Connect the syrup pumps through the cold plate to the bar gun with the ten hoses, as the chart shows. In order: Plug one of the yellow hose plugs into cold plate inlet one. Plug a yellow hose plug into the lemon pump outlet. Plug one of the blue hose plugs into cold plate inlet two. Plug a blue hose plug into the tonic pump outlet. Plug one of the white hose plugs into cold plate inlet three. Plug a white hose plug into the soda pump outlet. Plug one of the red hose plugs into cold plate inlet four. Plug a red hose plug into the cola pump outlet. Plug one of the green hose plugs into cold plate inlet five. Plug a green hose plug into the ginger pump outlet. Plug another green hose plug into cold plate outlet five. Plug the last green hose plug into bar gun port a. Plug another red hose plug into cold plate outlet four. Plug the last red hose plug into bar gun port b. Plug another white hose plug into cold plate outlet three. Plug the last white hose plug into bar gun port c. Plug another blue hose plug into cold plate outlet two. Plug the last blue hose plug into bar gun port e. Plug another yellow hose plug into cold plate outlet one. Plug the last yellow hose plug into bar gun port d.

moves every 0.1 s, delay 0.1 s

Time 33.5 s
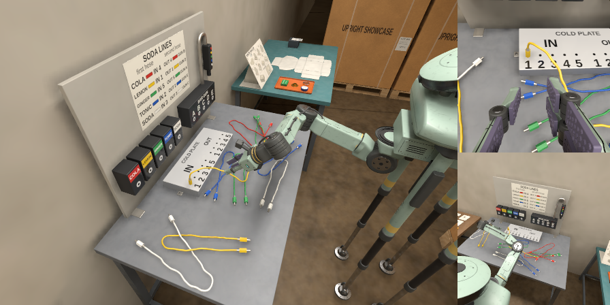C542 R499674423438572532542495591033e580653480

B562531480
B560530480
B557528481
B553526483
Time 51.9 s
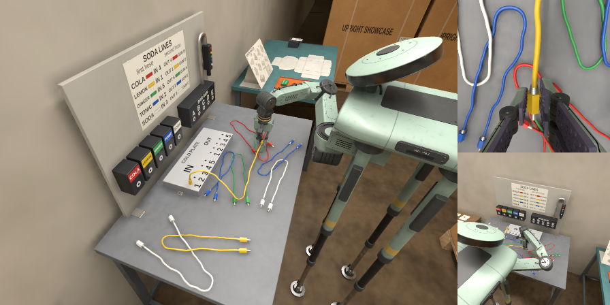C542 R540693492499600503404498529015e617648533

R467452475496479504500
R460460470496478505500
R454472467496479505500
R450485464496480506500
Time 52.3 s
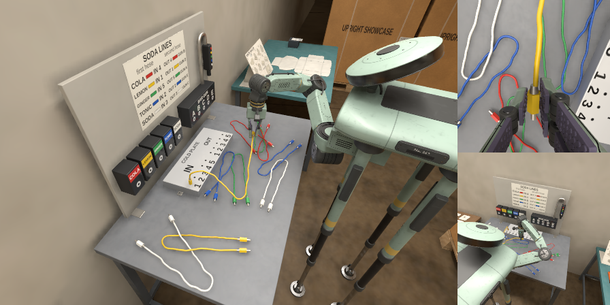C542 R528676483494600496400494502015e603643532

R447493462496479507500e444499489
R447498461497479507500e446502487
R447499462497480508500e448504484
R447500462498480508500e450506482
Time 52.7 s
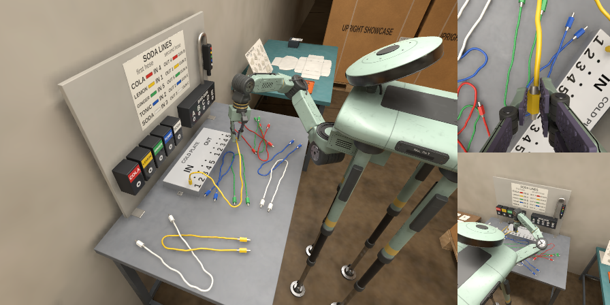C542 R506672467489599489405486473015e579642527

R446500461498479509500e450507478
R447500461498480509500e454507476
R447500461498480509500e456507473
R447500462499481510500e459507471
